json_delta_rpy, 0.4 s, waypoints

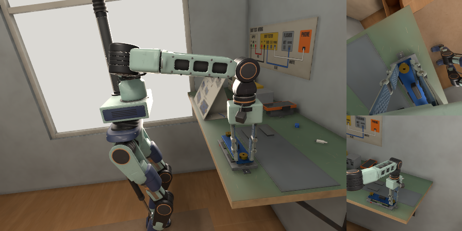R 438 -404 56, 0 0 -100, -98 18 0, 35. Base. Camera 232 -957 436, -2 93 -36, 99 -3 -12

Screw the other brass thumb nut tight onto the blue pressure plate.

{"arm": {"position": {"x": 0.0, "y": 0.2, "z": -0.5}, "rotation": {"roll": 0.1, "pitch": 0.0, "yaw": 51.8}}, "base": {"forward": -0.1, "left": 0.0, "turn_left": 0.0}}
